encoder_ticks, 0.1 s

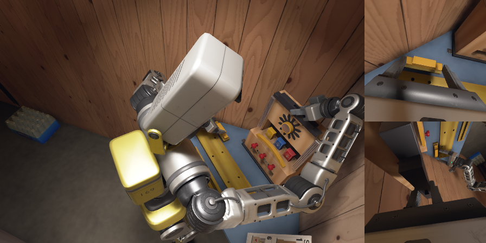R joints 78 18 -36 67 87 -101 -42, 550 -63 415, 3 64 -76, -100 4 0, 24. L joints 39 58 -85 121 -6 -61 -92, 425 212 71, 74 -3 -67, -4 -100 -1, 91. Torso joints 474. Base. Camera -68 -329 1018, 27 55 -79, 89 -45 -1
2938,2252,1634,2813,3034,897,1565,24,2492,2709,1076,3421,1985,1358,1003,91,474,0,0,2048

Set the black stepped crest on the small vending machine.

2976,2222,1624,2698,3018,905,1497,0,2491,2709,1077,3421,1985,1358,1003,91,474,0,0,2048
